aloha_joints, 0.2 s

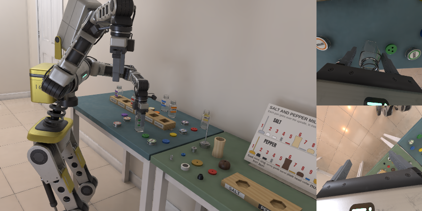R joints 151 -9 107 76 31 102 116, 331 -440 441, 0 0 -100, 0 100 0, 110. L joints 78 36 -86 110 -100 91 97, 396 111 57, 0 0 -100, 39 -92 0, 72. Torso joints 423. Base. Camera 441 -1345 644, 3 95 -32, 100 0 10
[1.358, 0.631, -1.493, 1.928, -1.749, 1.586, 1.691, 0.66, 2.640, -0.154, 1.868, 1.319, 0.535, 1.775, 2.032, 1.00, 0.423, 0.000, 0.000, 0.000]

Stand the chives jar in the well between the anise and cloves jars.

[1.358, 0.630, -1.493, 1.929, -1.749, 1.586, 1.692, 0.33, 2.639, -0.154, 1.868, 1.319, 0.535, 1.775, 2.032, 1.00, 0.423, 0.000, 0.000, 0.000]
